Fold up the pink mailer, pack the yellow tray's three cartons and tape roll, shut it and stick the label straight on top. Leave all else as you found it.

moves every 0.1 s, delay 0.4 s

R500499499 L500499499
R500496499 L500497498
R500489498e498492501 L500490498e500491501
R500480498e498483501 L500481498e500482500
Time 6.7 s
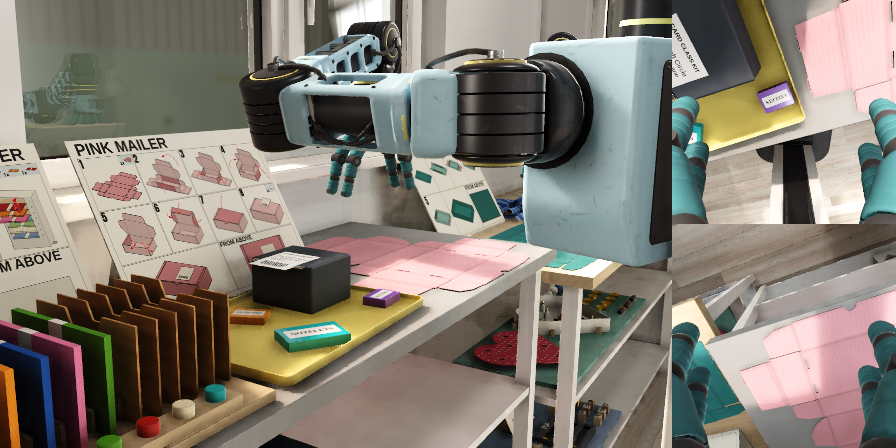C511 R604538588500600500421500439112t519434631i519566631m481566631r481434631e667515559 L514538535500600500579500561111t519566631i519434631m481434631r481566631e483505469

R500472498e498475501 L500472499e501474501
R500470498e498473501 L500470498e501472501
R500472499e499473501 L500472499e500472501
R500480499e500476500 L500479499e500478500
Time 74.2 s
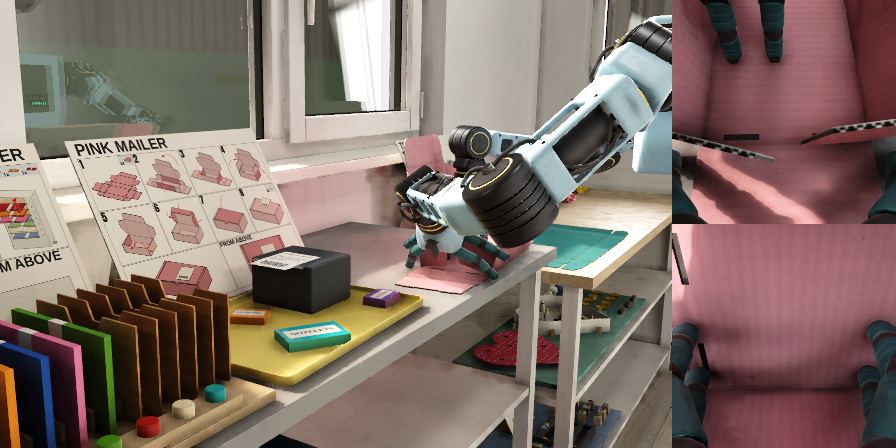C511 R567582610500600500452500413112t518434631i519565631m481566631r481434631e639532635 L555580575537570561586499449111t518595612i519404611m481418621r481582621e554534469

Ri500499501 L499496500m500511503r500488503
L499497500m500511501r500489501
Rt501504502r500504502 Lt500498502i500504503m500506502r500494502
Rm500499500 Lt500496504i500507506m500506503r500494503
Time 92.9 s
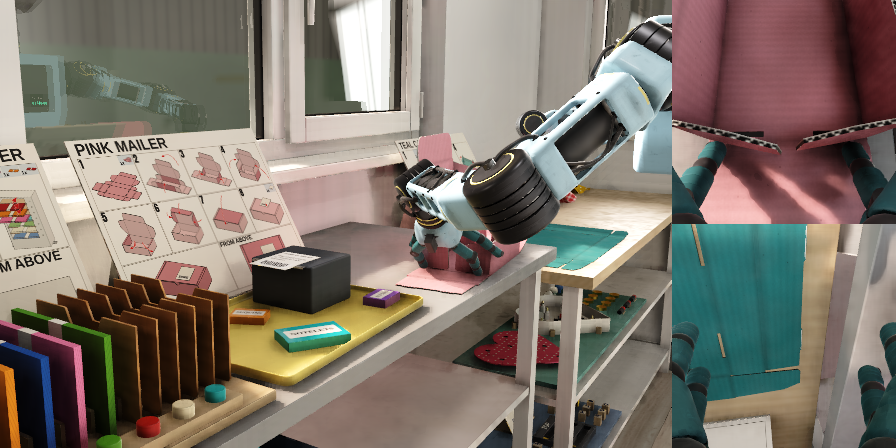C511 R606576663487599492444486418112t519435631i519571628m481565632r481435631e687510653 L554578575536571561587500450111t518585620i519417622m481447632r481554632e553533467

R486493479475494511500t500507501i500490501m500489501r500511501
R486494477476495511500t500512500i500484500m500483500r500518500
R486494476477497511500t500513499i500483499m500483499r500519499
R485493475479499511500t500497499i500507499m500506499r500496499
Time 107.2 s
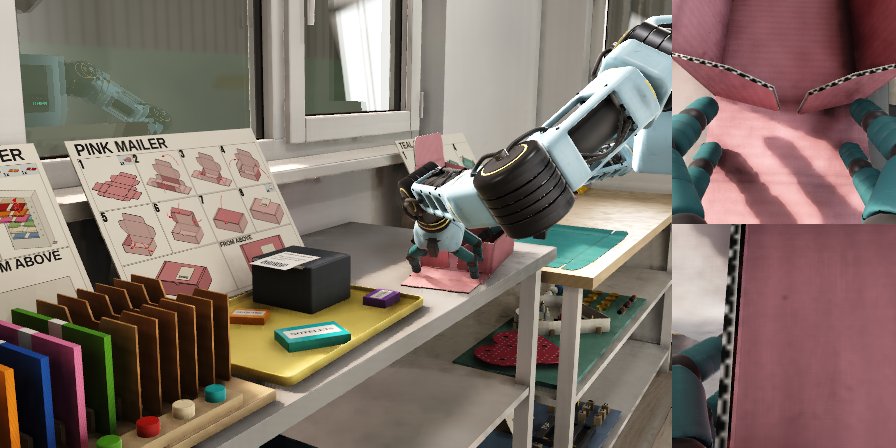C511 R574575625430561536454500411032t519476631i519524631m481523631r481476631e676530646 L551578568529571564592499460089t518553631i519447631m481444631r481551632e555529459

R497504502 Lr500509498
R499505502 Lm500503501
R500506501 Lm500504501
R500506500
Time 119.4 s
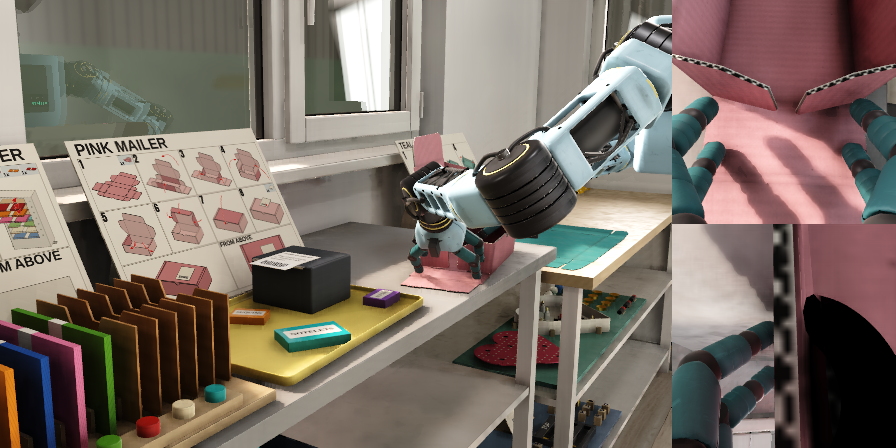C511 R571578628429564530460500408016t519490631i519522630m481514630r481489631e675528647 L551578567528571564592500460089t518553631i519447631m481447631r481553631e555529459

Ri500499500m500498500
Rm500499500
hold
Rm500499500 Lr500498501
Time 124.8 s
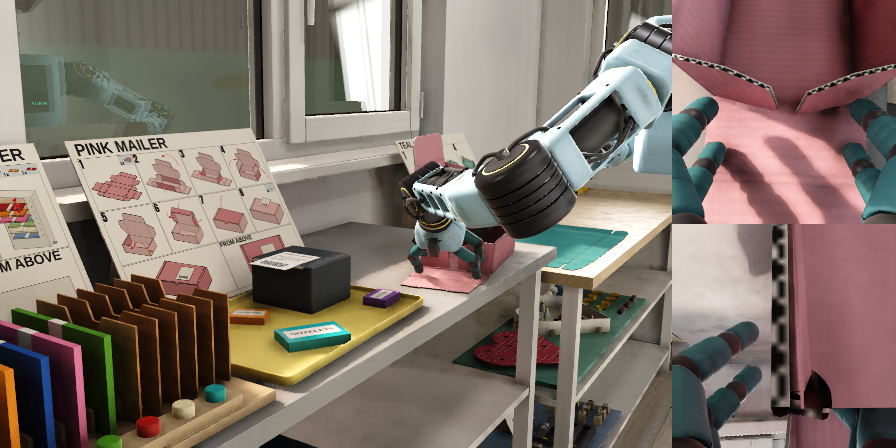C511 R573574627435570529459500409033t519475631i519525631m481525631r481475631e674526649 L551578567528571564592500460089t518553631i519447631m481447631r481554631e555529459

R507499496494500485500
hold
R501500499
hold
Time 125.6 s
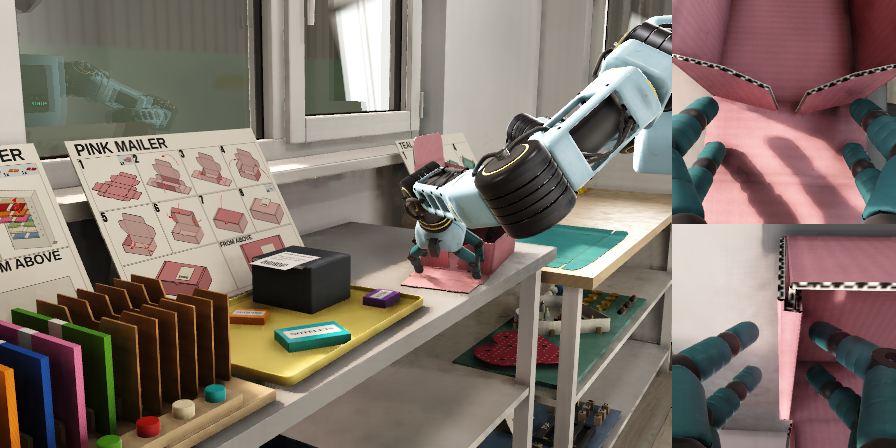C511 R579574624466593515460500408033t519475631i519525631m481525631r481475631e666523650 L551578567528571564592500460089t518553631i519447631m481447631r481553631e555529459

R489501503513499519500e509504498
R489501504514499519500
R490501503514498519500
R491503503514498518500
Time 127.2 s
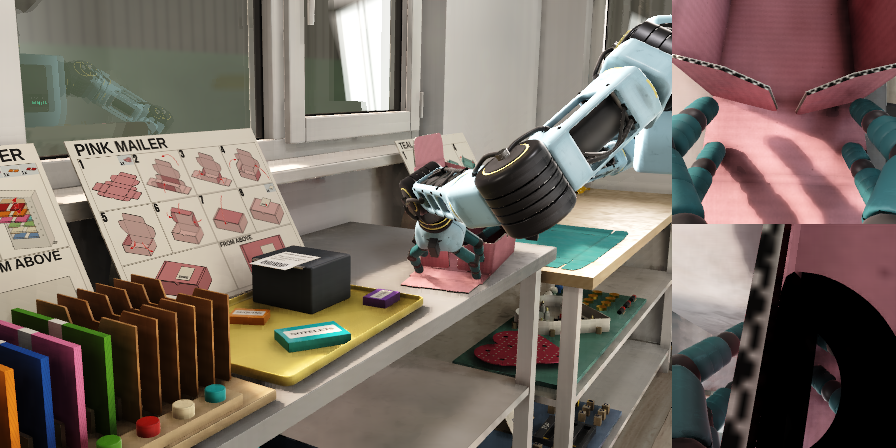C511 R570576627429558541460515409033t519475631i519525631m481525631r481475631e671529647 L551578567528571564592500460089t518553631i519447631m481447631r481553631e555529459

hold
Lm500502500
R500504501501500504500t500502500i500496499m500496499r500504499 L499501500t500489500i500510500m500510500r500487500
R500500501t500512497i500482494m500481494r500519494 L498493497t500488500i500511500m500511500
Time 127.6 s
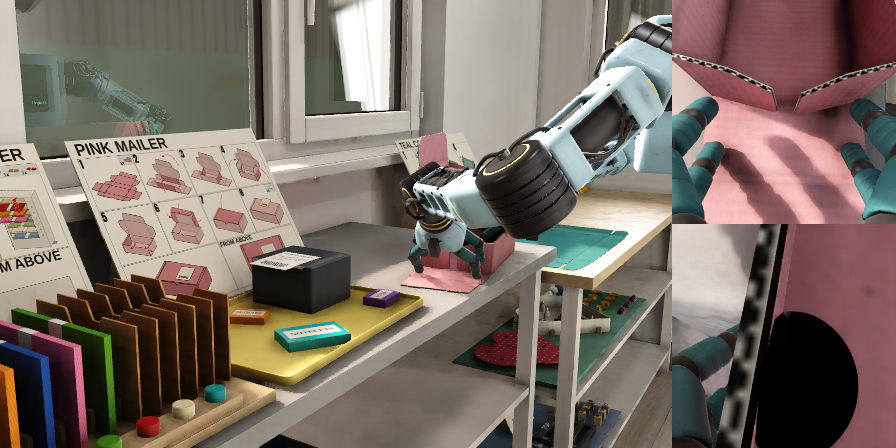C511 R571577627431560540461515409033t519475631i519525631m481525631r481475631e671529647 L551578567528571564592500460089t518553631i519447631m481446631r481553631e555529459

R500497501499500504500t500503500i500494499m500494499r500506499 L496485492t500488500i500511500m500512500
R501494501497500503500t500514495i500479492m500479492r500521492 L494477486t500488500i500511500m500512500r500488500
R504493499494501500500t500497502i500506503m500506503r500495503 L493474480t500489500i500511500m500512500r500489500
R507493497491501495500r500493503 L492473476t500495500i500510500m500512500r500495500
R510495496489501491500i500510504m500512504r500491503 L491473473501503503500t500497500i500505500m500505500r500495500
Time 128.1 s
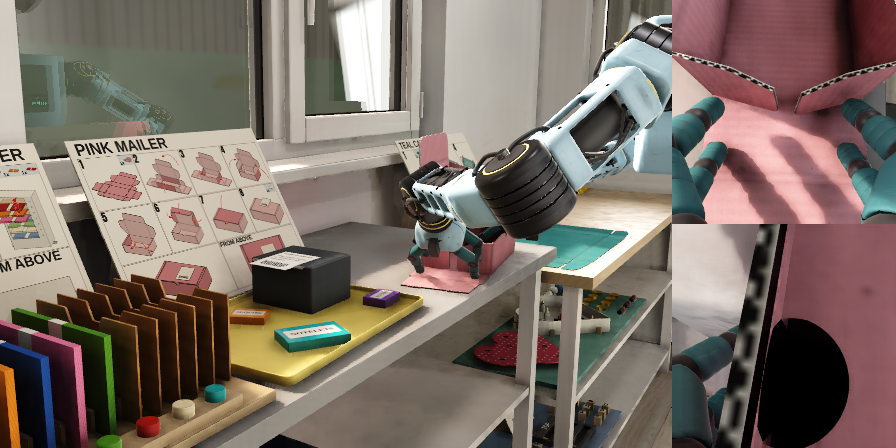C511 R570577627430560540461515409025t519479630i519520630m481520630r481480630e671529647 L551578567528571564592500460074t518544631i519454631m481451631r481546631e555529459

R511498496489500490500i500505502m500506502r500495501 L492474471504510508500t500499500i500501500m500501500r500499500
R512500496490500491500i500501500m500502500r500499500 L494476469507516514500t500495499i500505499m500505499r500493499
R513503496491500492500 L496478468509522519500t500499500i500502500m500502500r500498500
R512503496493501494500 L497481469509524522500m500502500
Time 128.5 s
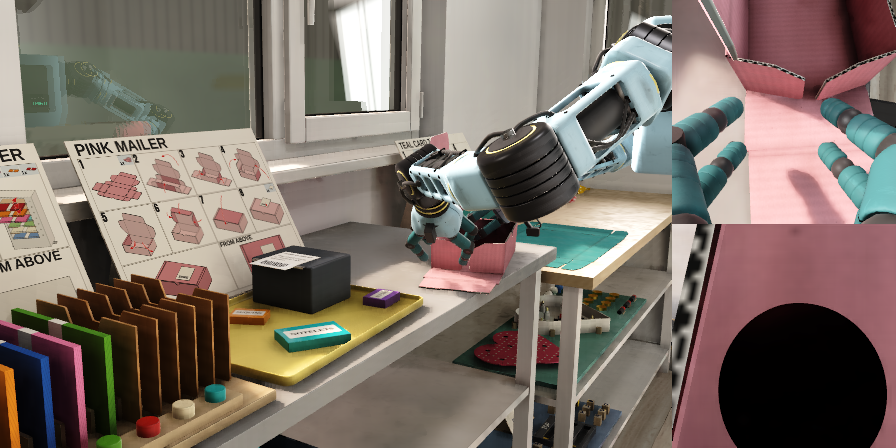C511 R571575627431563537460509409017t519482631i519516630m481515630r481484630e672528648 L548570561528571564592500460050t518532631i519466631m481465631r481534631e555522453

R508502498 L496485471510525523500
R504501499498500499500 L495491475511526524500
L492496478512526524500
L491501482513528526500
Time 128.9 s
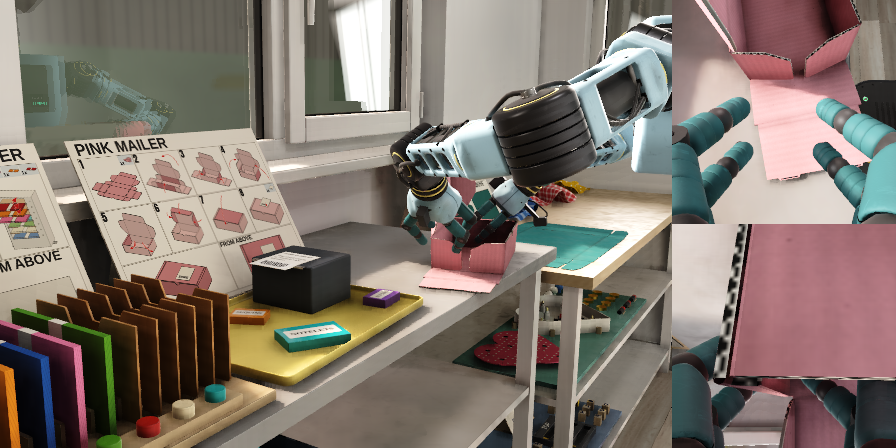C511 R575575625439574528460502408024t519480632i519520631m481520631r481479631e673525649 L546561551528571565584515448043t518529631i519470631m481469631r481530631e557511444

L489506485515529527500
L489509488515530528500
L488511491515528527500
L489510493515527527500
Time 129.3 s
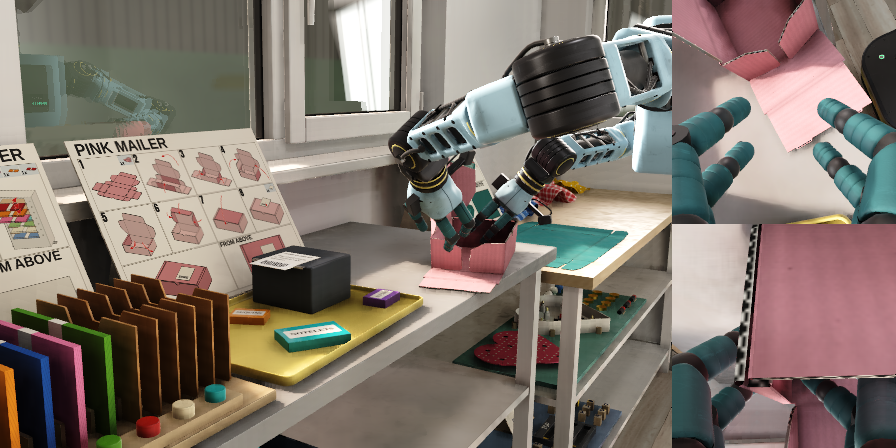C511 R577576624441577526460500408024t519480632i519520631m481520631r481479631e674524650 L544557542527570566557543430045t518530631i519469631m481469631r481531631e560499439

L490510495514527526500
L492508496512523522500
L495504498508514514500
hold
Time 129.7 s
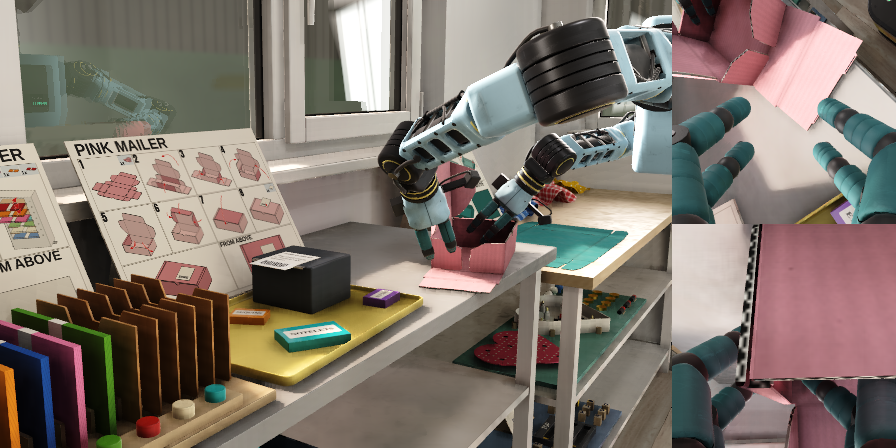C511 R577576625441577526460500408024t519480632i519520631m481520631r481479631e675524650 L540560537528567568514568428045t518530631i519469631m481469631r481531631e560496438

L501500499
hold
hold
hold
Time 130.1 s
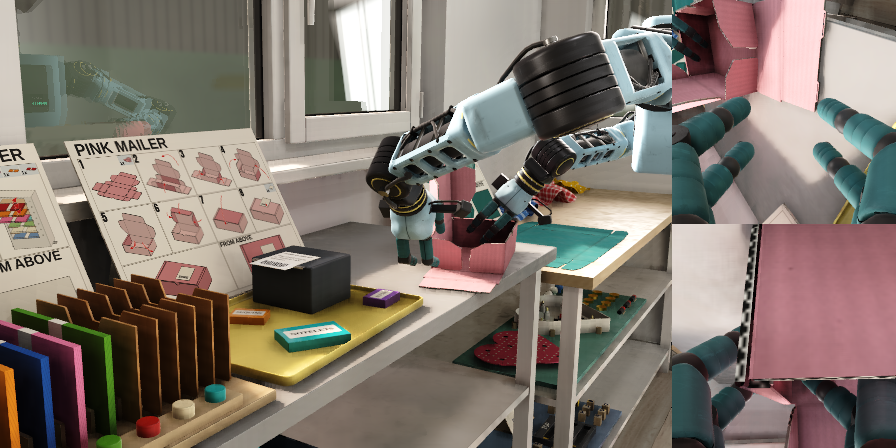C511 R577576625441577526460500408024t519480632i519520631m481520631r481479631e674524650 L536563536530564570477577440045t518530631i519469631m481469631r481531631e560500438

hold
hold
R501499499 L502499500
R502499499
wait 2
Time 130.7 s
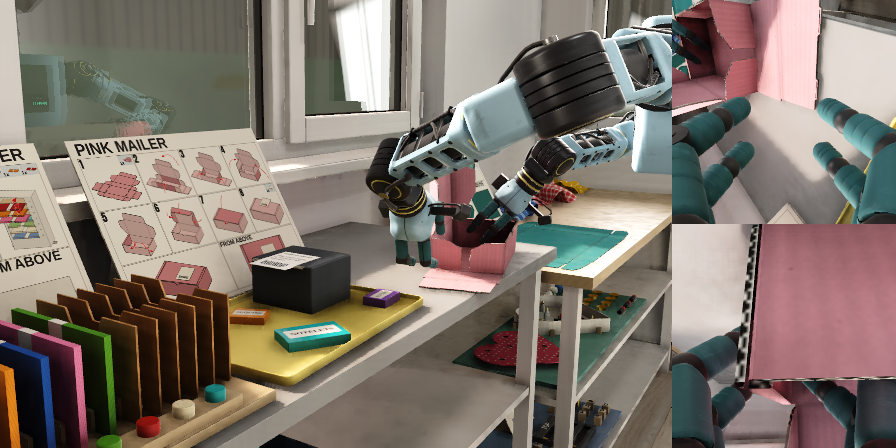C511 R577576625441577526460500408024t519480632i519520631m481520631r481479631e674524650 L536563536530564571475577441045t518530631i519469631m481469631r481531631e560499438

hold
R502500500500499500500t500506500i500495500m500496500r500505500
R503500500500498500500m500495500r500506500
R503500500500497500500t500506500i500495500
R504501500500497500500t500506500i500495500m500495500r500506500
R504501500500497500500t500506500i500495500m500495500r500506500
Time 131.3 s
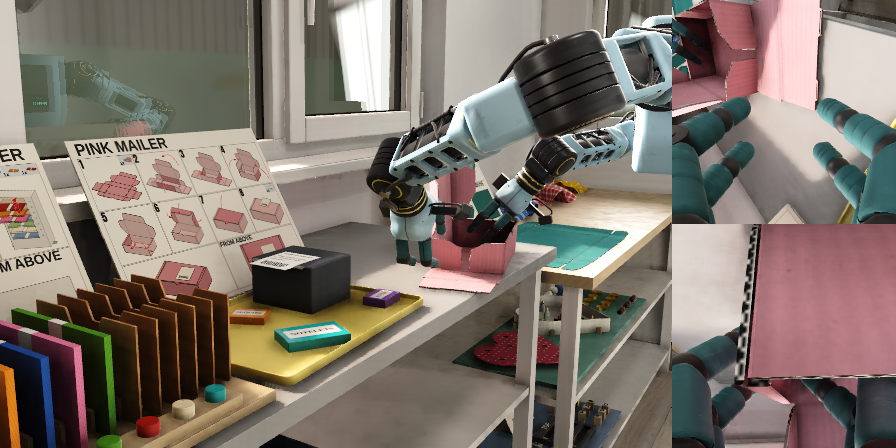C511 R577576624441577526460500408024t519480632i519520631m481520631r481480631e675524650 L536563536530564571475577441045t518530631i519469631m481469631r481531631e560499438

R504501499500497500500t500507499i500495500m500495500r500506500
R504501499500497500500t500501499i500499500m500495500r500506500
R503501499500497500500t500503499i500498499m500499499r500502499
R503501500t500513494i500481491m500482492r500518491
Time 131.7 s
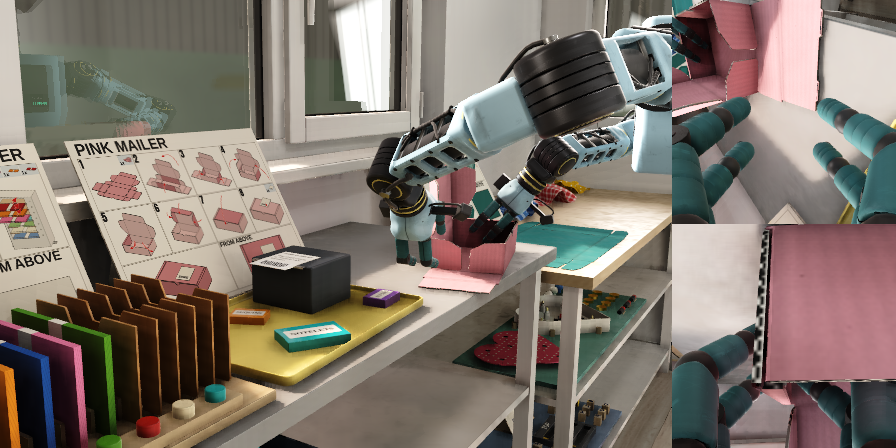C511 R578576624441577524463500407009t519488632i519513631m481515631r481487631e676523650 L536563536530564571475577441045t518530631i519469631m481469631r481531631e560499438

Rt500524486i500466478m500468479r500532478
Rt500529480i500457467m500459468r500540467
Rt500528481i500458467
Rt499527482
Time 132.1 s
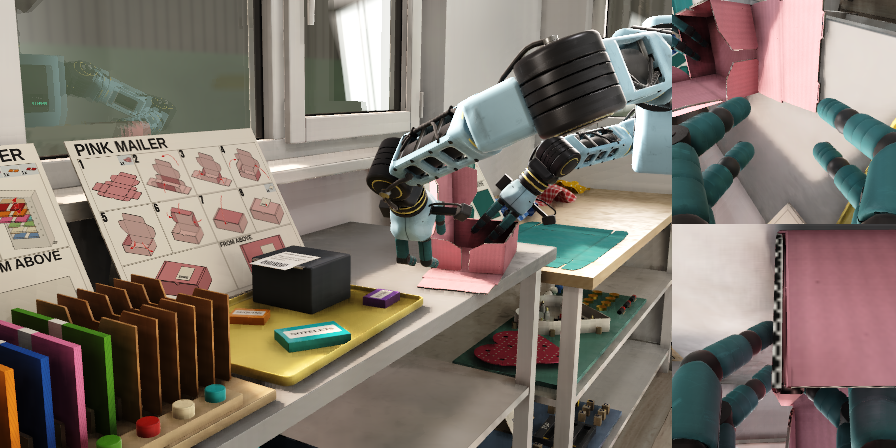C511 R579576624440577522466500406006t519490631i519513631m481513631r481490632e677522650 L536563536530564571475577441045t518530631i519469631m481469631r481531631e560499438

L498499502500502500500
R503499498500504500500 L482499512500510500500e489543520
R506499497500509500500 L467499523500518500500e479566542
R507500496500513500500 L469500523499517500500
R507500496500515500500
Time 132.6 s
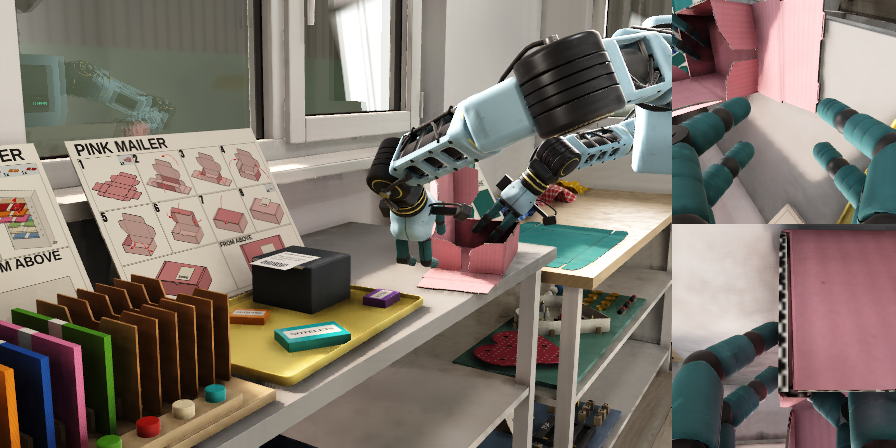C511 R579576624440577522466500406002t519493630i519511631m481511630r481492630e678522650 L536563536530564571475577441045t518530631i519469631m481469631r481531631e560499438

R508500496500515500500
R509499495500514500500
R507499496500510500500
hold
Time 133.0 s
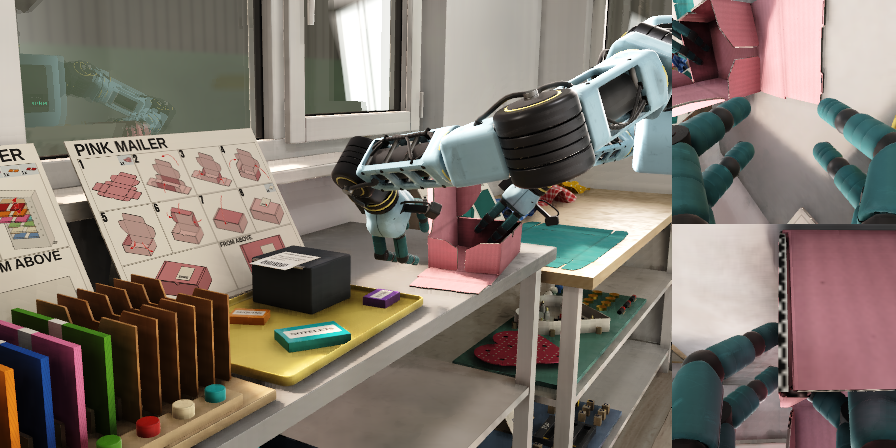C511 R581576623442577526459500409002t518493630i519511631m481511630r481492630e677523650 L528563541541564566466577446045t518531631i519469631m481469631r481531631e555515448

hold
hold
hold
R503499502495500504500
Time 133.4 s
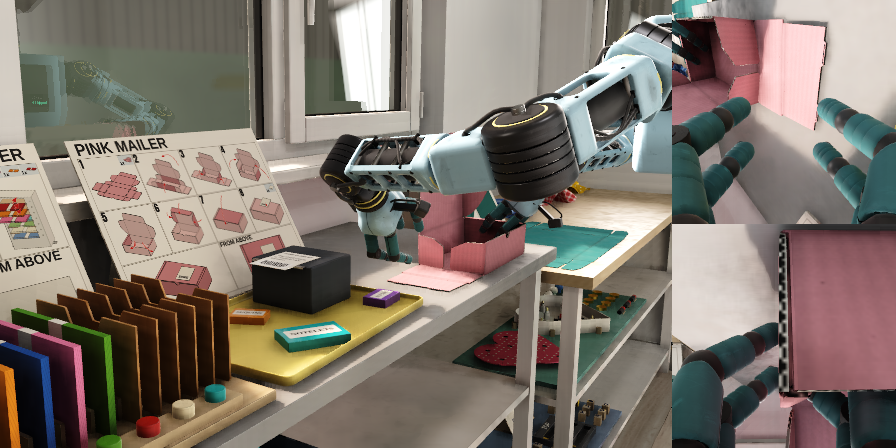C511 R583576622447577535445500416002t518493630i519511631m481511630r481492630e674527648 L527563542542564564464577446045t518531631i519469631m481469631r481531631e554517450

R504500504490501507500
R506500505486501510500t500527483r500538469
R506500505485501510500
R506500505485501511500
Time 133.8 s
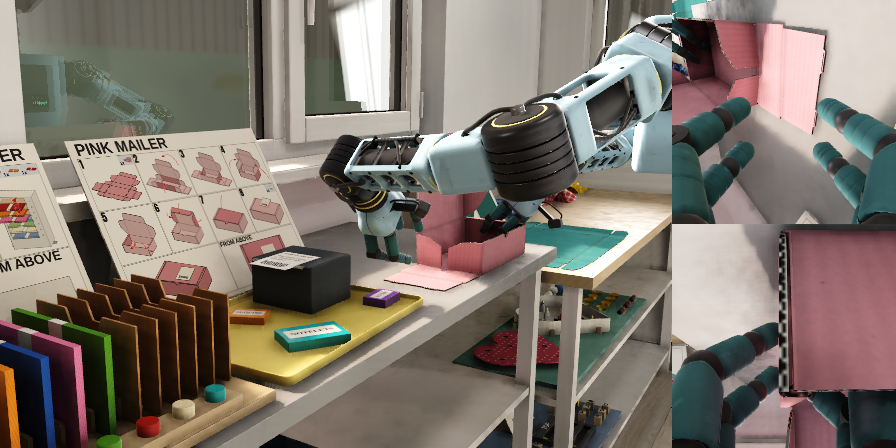C511 R583576622447577536444500417002t518493630i519511631m481511630r481492630e674528647 L527563542542564564465576446045t518531631i519469631m481469631r481531631e554517450

R506500505485500511500 L502500502
R506500505485500511500 L507501511500501500500
R505500505485500510500 L513502522
R504500504489500507500 L518502530500502500500
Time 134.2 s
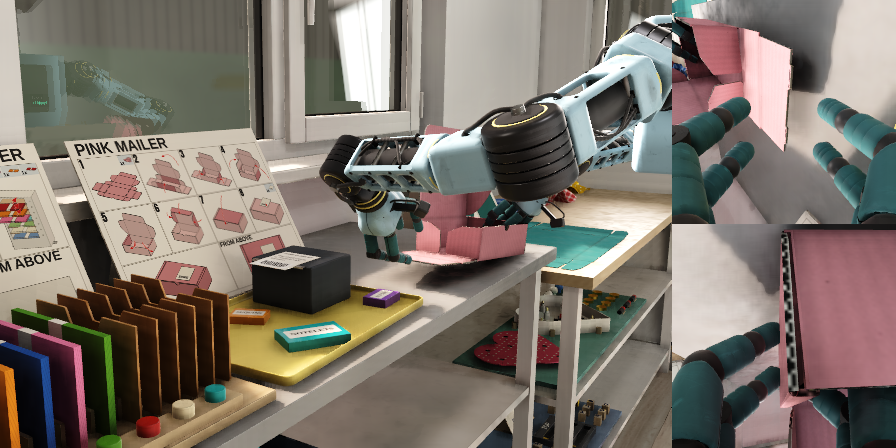C511 R585576624440576525444481420002t519493630i519511631m481511630r481492630e681524649 L527563542542564564465576446045t518531631i519469631m481469631r481531631e554517450

R502500502495500503500 L518502530
R499501498504500497500 L513501521
R497502495512500492500e480513501 L507501511
R496501493517500489500 L503499504
